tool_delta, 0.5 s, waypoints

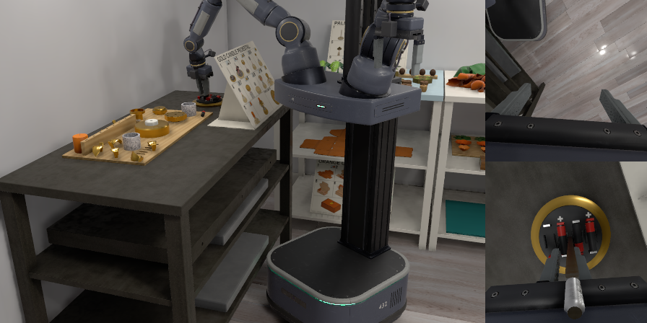R -183 524 2257, 12 98 17, 78 1 -63, 20. L 376 253 1309, 0 100 0, 54 0 -84, 110. Base. Camera 581, -1 35 94, 100 3 0

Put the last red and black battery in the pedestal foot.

R461544447489490585500 L500500500500500500500 B500500500
